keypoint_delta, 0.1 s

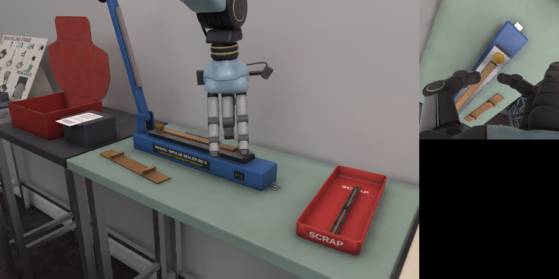R 47 273 782, 8 99 6, -6 7 -100, 32, tips 0 -29 157, 30 123 159, 0 27 160, -30 120 161. Base. Camera 382, 0 35 94, 100 0 0

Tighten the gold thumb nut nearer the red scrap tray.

R530511489479503489490498489t500500500i500502498m500500500r500503497 B500500500
